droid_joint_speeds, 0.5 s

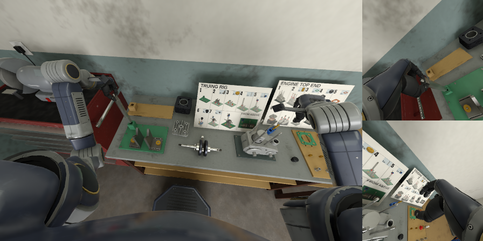R joints 83 56 -70 121 20 -86 28, 461 -431 339, 20 -37 -91, 90 -31 32, 47, tips 15 16 124, 24 78 125, 6 78 126, -10 40 66, -22 39 59. L joints 49 45 -24 98 33 -102 -9, 504 385 304, 0 0 -100, -100 0 0, 4, tips 15 -34 124, 16 -61 124, 6 -45 63, -10 -43 56, -22 -42 51. Torso joints 660. Base. Camera 106 9 730, 56 6 -82, 11 -99 0

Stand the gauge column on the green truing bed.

[0.00, 0.00, 0.00, 0.00, 0.00, 0.00, 0.00, 0.51, 0.000, 0.000, 0.000, 0.000, 0.000, 0.000, 0.000, 0.000, 0.000, 0.000, 0.000, 0.000, 0.000, 0.000, 0.000, -0.01, -0.06, -0.01, 0.05, -0.08, 0.03, 0.08, 1.00, 0.000, 0.000, 0.000, 0.000, 0.000, 0.000, 0.000, 0.000, 0.000, 0.000, 0.000, 0.000, 0.000, 0.000, 0.000, 0.000, 0.000, 0.000, 0.000]
